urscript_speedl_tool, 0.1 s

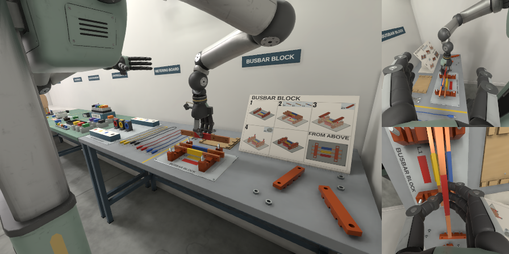R 36 255 726, 4 99 13, 63 -12 76, 3, tips 0 -11 144, 23 10 147, 0 10 146, -23 10 146. L -247 -61 867, 86 15 -48, -50 14 -85, 126, tips 0 76 145, 23 -74 147, 0 -74 147, -23 -74 147. Base. Camera 387, -2 29 96, 100 7 0

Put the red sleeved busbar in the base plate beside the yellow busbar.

speedl(in_tool([0.125, -0.178, 0.098, 0.00, 0.00, 0.00]), a=5) # right
rq_move(255) # right
set_thumb([0.000, 0.000, 0.000]) # right
set_index([0.000, 0.000, 0.000]) # right
set_middle([0.000, 0.000, 0.000]) # right
set_ring([0.000, 0.000, 0.000]) # right
speedl(in_tool([-0.003, -0.001, -0.006, 0.00, 0.00, 0.00]), a=5) # left
rq_move(0) # left
set_thumb([0.000, 0.000, 0.000]) # left
set_index([0.000, 0.000, 0.000]) # left
set_middle([0.000, 0.000, 0.000]) # left
set_ring([0.000, 0.000, 0.000]) # left
set_base([0.000, 0.000, 0.00])
